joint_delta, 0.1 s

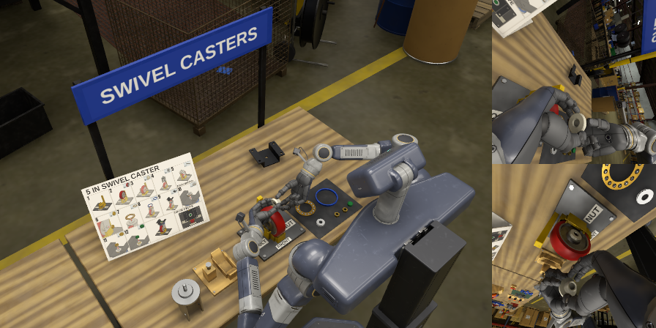R joints 50 78 -92 101 119 -56 135, 432 1 212, 3 100 -3, -17 -3 -98, 30, tips 15 24 124, 24 69 126, 6 69 125, -10 41 62, -22 40 56. L joints 81 42 -103 114 88 -32 68, 433 27 212, -2 -100 8, -88 5 47, 33, tips 16 -21 124, 24 -69 125, 6 -70 125, -10 -41 57, -22 -42 51. Torso joints 572. Base. Camera -303 736 1472, 55 -43 -72, -63 -78 -1

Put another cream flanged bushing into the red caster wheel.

R535504496502517483463502t500497500i500503500m500503500r500500502l500500501 L503500499501502499498485t500485497i499506499m500507498r499498499l500500500 B500500500
